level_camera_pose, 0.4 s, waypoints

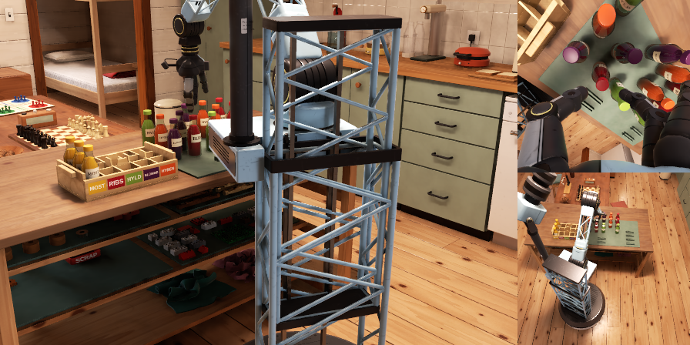R -238 455 2095, 0 100 8, 7 -8 99, 55, tips 0 -40 176, 30 125 157, 0 38 178, -30 124 157. Base. Camera 1464, 0 33 95, 100 0 0
R440614774500600508507492599055t500500500i500500500m500500500r500500500 B500500500

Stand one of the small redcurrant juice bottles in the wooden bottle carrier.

R440622774500600508507492599030t500514500i500501499m500486500 B500500499
